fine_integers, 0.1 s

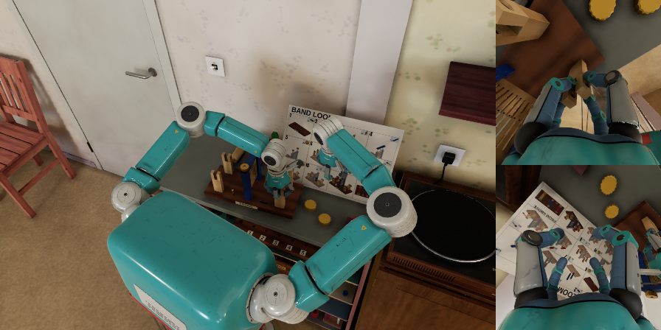R 535 -159 242, 33 -1 -95, -5 100 -3, 58, tips 0 -36 123, 36 0 123, 0 36 123, -36 0 123. L 441 -4 104, 7 -2 -100, 30 -95 4, 28, tips 0 19 122, 1 0 117, 0 -23 121, -6 0 116. Base. Camera -250 -472 1125, 52 46 -72, 59 -80 -8
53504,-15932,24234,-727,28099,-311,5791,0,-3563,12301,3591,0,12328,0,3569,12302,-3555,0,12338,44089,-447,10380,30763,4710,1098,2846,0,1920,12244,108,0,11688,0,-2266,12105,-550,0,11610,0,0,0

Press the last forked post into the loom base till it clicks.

53502,-15943,24256,-724,28097,-310,5769,0,-3600,12336,3556,0,12322,0,3585,12276,-3575,0,12336,44069,-423,10174,30793,4727,1068,1370,0,-1688,9348,-2970,0,8014,0,2204,8211,2344,0,8621,-9,0,-1
